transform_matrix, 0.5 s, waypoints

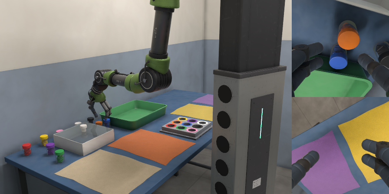R 360 -499 228, 0 1 -100, 0 100 1, 60, tips 0 -39 145, 12 38 146, -12 38 146. L 561 304 85, 11 -18 -98, 85 53 0, 49, tips 0 34 146, 12 -32 147, -12 -32 147. Base. Camera -779 835 555, 83 -50 -26, -52 -85 -3
right matrix: -1.000 -0.001 0.000 0.360 -0.001 1.000 0.007 -0.499 0.000 0.007 -1.000 0.228; gripper: 0.060; thumb: 0.000 -0.039 0.145; index: 0.012 0.038 0.146; middle: -0.012 0.038 0.146
left matrix: -0.515 0.851 0.107 0.561 0.832 0.526 -0.177 0.304 -0.207 -0.002 -0.978 0.085; gripper: 0.049; thumb: 0.000 0.034 0.146; index: 0.012 -0.032 0.147; middle: -0.012 -0.032 0.147
base: 0.000 0.000 0.000

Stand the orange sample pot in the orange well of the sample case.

right matrix: -1.000 -0.001 0.000 0.359 -0.001 1.000 0.008 -0.499 0.000 0.008 -1.000 0.228
left matrix: -0.587 0.800 0.120 0.565 0.783 0.600 -0.168 0.320 -0.206 -0.004 -0.978 0.085; thumb: 0.000 0.034 0.145; index: 0.012 -0.032 0.146; middle: -0.012 -0.032 0.146
